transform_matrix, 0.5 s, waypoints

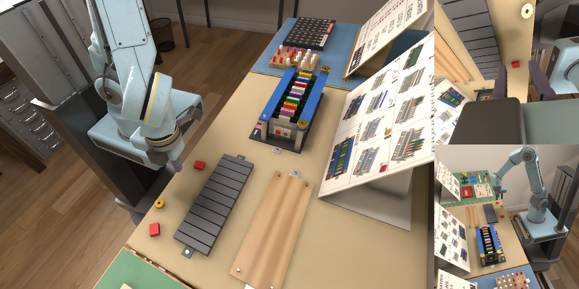R 363 -172 139, 0 0 -100, -100 -5 0, 34. Base. Camera 632 -383 567, -37 53 -76, 88 46 -11
matrix: 0.050 -0.999 -0.001 0.363 -0.999 -0.050 -0.002 -0.172 0.002 0.001 -1.000 0.139; gripper: 0.034
base: 0.000 0.000 0.000

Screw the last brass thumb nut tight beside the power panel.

matrix: 0.483 -0.876 -0.002 0.325 -0.876 -0.483 -0.006 -0.218 0.005 0.004 -1.000 0.094
